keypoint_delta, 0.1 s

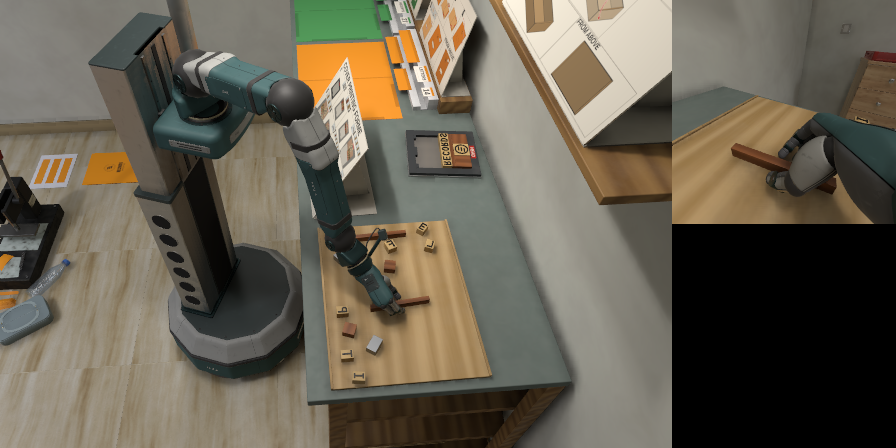R 166 1146 682, 58 81 10, 17 0 -98, 13, tips 15 27 124, 15 68 125, 7 44 74. Base. Camera 1172, 0 77 63, 100 0 0

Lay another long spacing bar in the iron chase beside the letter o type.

R500500500501500494499500505t500504500i500497500m500500500 B500500500
